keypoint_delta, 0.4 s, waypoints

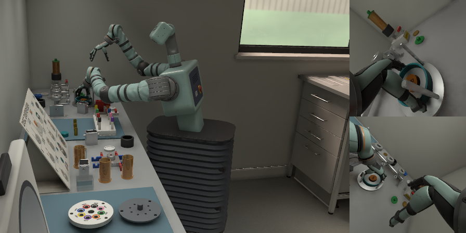R -431 469 2369, 0 100 0, -96 0 -28, 81, tips 13 -10 103, 18 89 104, 3 90 105. L -497 681 2215, 1 100 3, 83 1 -56, 81, tips 13 14 101, 18 -94 102, 3 -92 104. Base. Camera 713, 2 32 95, 100 -6 0

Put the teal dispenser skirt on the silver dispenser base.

Rt500500500 L500484501t498506497i500494497m500493496 B500500500
